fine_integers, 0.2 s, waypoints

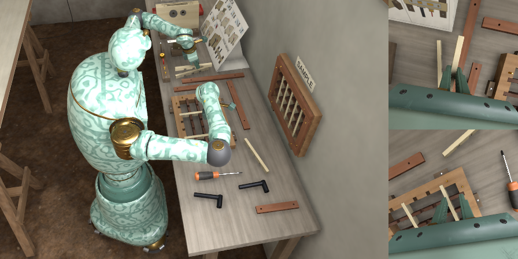R 461 -81 98, 25 -7 -97, -20 -98 2, 27. L 453 359 90, 33 10 -94, 0 -99 -10, 11. Base. Camera 178 -981 1196, 12 63 -76, 98 -18 1
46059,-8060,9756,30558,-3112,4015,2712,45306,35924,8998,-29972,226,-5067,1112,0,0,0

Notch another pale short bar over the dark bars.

48440,-10162,9473,29931,-5729,3780,2712,44982,30329,8844,-30177,187,-5042,15,-1,-2,1
